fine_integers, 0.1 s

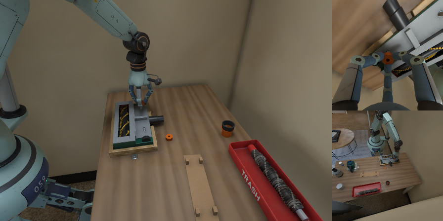R 374 277 82, -1 -1 -100, -88 -47 1, 21, tips 0 -17 146, 17 10 146, -16 10 146. Base. Camera 455 -423 517, 3 82 -57, 100 -4 -1
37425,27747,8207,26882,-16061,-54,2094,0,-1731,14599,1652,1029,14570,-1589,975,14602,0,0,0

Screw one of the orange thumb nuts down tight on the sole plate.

37448,27781,6923,26889,-16081,-40,595,0,-189,13816,-221,-123,13449,294,-200,13462,1,-1,0
